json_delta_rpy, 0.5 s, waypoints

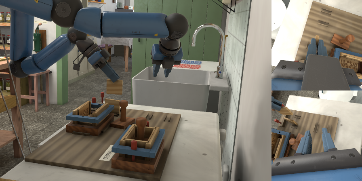R 658 111 208, -26 63 -74, 92 38 0, 30. L 461 204 155, 68 8 -73, 11 -99 0, 8. Base. Camera 825 -974 397, -22 95 -23, 97 24 4

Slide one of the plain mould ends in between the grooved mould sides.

{"right": {"position": {"x": -0.1, "y": -0.2, "z": 0.2}}, "left": {"position": {"x": -25.9, "y": -119.0, "z": 5.5}, "rotation": {"roll": 0.0, "pitch": -0.1, "yaw": -5.4}, "grip": 0.00}, "base": {"forward": -0.1, "left": 0.0, "turn_left": 0.0}}
